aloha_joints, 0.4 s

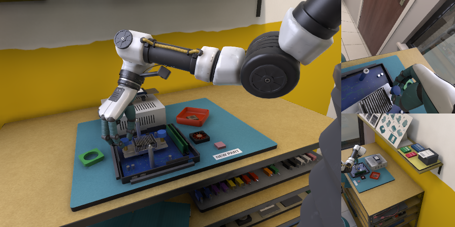R joints 25 22 76 54 -89 -68, 500 -296 68, 0 -1 -100, 40 92 -1, 17, tips 13 30 124, 23 62 126, 6 62 125, -10 43 56, -22 42 51. Torso joints 455. Base. Camera 233 118 356, 28 -86 -42, -96 -27 -7
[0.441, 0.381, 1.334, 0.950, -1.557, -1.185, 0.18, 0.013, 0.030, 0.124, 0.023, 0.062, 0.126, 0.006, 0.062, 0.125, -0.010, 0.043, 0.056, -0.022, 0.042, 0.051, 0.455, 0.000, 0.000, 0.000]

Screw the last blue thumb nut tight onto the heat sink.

[0.186, 0.272, 1.660, 0.416, -1.211, -0.238, 0.02, 0.016, 0.046, 0.119, 0.023, 0.052, 0.122, 0.006, 0.058, 0.124, -0.010, 0.044, 0.055, -0.021, 0.041, 0.051, 0.455, 0.000, 0.000, 0.000]
